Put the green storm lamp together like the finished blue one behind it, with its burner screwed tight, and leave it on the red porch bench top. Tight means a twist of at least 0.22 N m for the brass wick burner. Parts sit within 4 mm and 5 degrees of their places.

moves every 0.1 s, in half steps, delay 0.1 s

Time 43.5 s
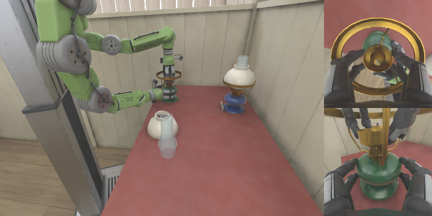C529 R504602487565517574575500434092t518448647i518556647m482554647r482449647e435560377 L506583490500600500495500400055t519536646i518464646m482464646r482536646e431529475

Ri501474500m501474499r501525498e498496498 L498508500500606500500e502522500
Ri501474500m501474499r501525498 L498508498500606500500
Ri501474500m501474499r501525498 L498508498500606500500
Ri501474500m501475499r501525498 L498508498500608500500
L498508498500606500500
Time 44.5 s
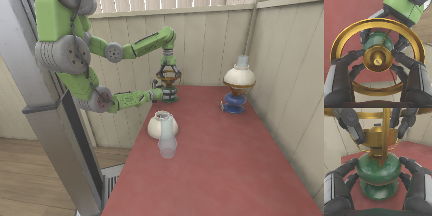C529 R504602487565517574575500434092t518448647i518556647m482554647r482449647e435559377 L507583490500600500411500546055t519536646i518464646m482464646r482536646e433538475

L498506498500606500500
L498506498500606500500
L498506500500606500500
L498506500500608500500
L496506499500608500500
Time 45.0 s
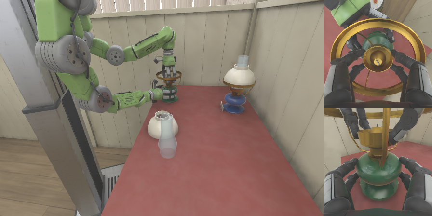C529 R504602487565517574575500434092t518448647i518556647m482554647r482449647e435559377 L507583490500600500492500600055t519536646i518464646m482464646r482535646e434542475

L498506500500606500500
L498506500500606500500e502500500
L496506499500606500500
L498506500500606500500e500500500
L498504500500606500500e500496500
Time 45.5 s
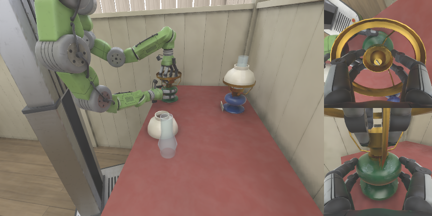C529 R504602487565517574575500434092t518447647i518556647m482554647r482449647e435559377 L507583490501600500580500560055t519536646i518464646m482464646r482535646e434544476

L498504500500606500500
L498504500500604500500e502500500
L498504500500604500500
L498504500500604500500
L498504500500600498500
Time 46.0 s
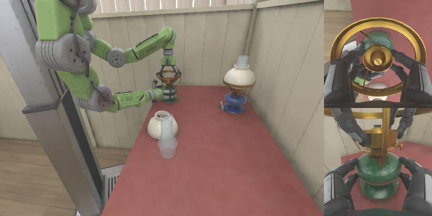C529 R504602487565517574575500434092t518448647i518556647m482554647r482449647e435559377 L506583490500600500594500465055t519536646i518464646m482464646r482535646e435545476

L498504500500594498500e506516501
L498504500500568500500
L498504500500530500500
hold
hold
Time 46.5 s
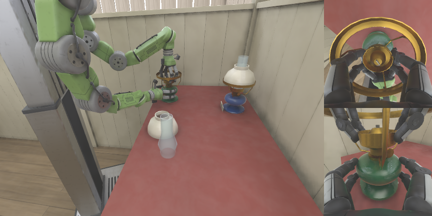C529 R504602487565517574575500434092t518447647i518556647m482554647r482449647e435559377 L506583490500600500558499418055t519536646i518464646m482464646r482536646e435549476

Lt499488498i501517497m501517497r501483497
L498502500t500497500i500505500m500505500r500495500
Lt500501500i500499500m500499500r500501500
Lt500501500i500499500m500499500r500501500
Lt500501500i500498500m500498500r500501500
Lt500502500i500498500m500498500r500502500
Lt500506500i500494500m500494500r500506500
Lt500508500i500493500m500493500r500508500
Lt500505500r500506500
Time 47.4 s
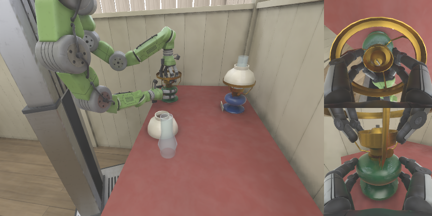C529 R504602487565517574575500434092t518448647i518556647m482554647r482449647e435559377 L506583490500600499558499419069t519543647i518458646m482458647r482542646e435549476

Li500497500r500503500
L500498498502496500500
L500488498500484500500
L498482500500464500500
L498490500500434500500
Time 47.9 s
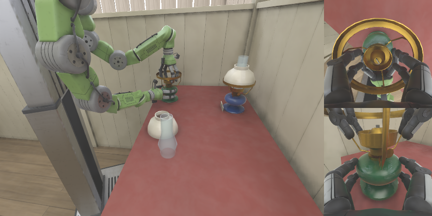C529 R504602487565517574575500434092t518447647i518556647m482554647r482449647e435559377 L506581490500600500569500427074t519545647i518455646m482455646r482545646e436547476

L498498498500408500500
L498502500500398500500e494470499
L498502500500398500500
L498502500500398500500
L498502498500398500500
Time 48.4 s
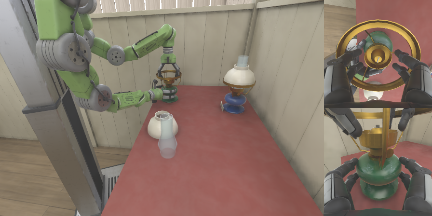C529 R504602487565517574575500434092t518448647i518556647m482554647r482449647e435559377 L506580490500600500599500513074t519545647i518455646m482455646r482545646e434541475

L500500498500396500500
L500502500500396500500
L498502500500398500500
L498502500500398500500
L498502498500398500500
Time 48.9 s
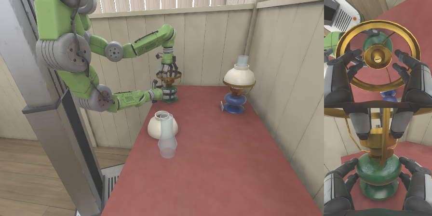C529 R504602487565517574575500434092t518447647i518556647m482554647r482449647e435559377 L506580490500600500544500590074t519545647i518455646m482455646r482545646e432535475

L498500498500398500500
L498500500500398500500
L498502500500396500500
L498502500500396500500e498488500
L498500498500398500500
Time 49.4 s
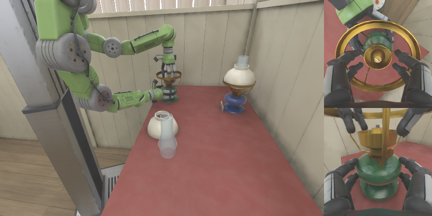C529 R504602487565517574575500434092t518448647i518556647m482554647r482449647e435559377 L506580490500600500449500586074t519545647i518455646m482455646r482545646e432531475

L498500498500398500500
L498502500500398500500e500494500
L498502500500398500500
L500500500500396500500e502498500
L498500500500396500500
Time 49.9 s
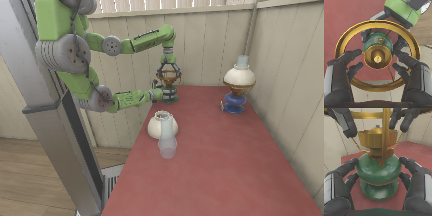C529 R504602487565517574575500434092t518447647i518556647m482554647r482449647e435559377 L506580490500600500400500505074t519545647i518455646m482455646r482545646e432529475

L498502500500398500500e500498500
L498502498500398498500e500500500
L498502498500398498500e500502498
L498500500500396500500
Re500496498 L498502500500396500500e504498501
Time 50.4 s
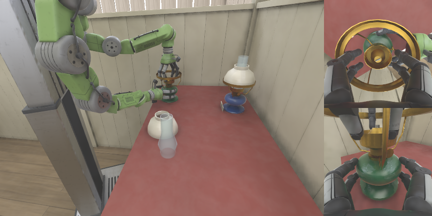C529 R504602487565517574575500434092t518448647i518556647m482554647r482449647e435560377 L506580490500600500441500419074t519545647i518455646m482455646r482545646e431528475

L498502498500398500500e502502500
L498500498500398500500e502498500
L498500500500396500500e502494500
L498502500500396500500e502496500
L498502500500398500500
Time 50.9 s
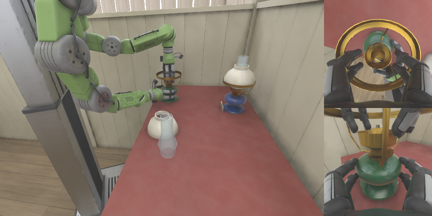C529 R504602487565517574575500434092t518447647i518556647m482554647r482449647e435559377 L506580490500600500535500406074t519545647i518455646m482455646r482545646e431529475

L498504498500404500500
L498514500500428500500e496476499
L498520500500460498500e496472499
Re500494502 L500514500500484498500e498476500
hold
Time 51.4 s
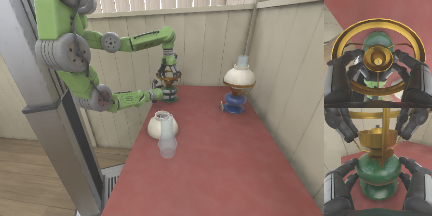C529 R504602487565517574575500434092t518448647i518556647m482554647r482449647e435558378 L507583491500600500579499439074t519545647i518455646m482455646r482545646e431523475

hold
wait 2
Lt499499500i500501500m500501500r500499500
L496502499t499495500i500505500m500505500r500495500
L494502499
Lt500495500i500505500m500505500r500495500
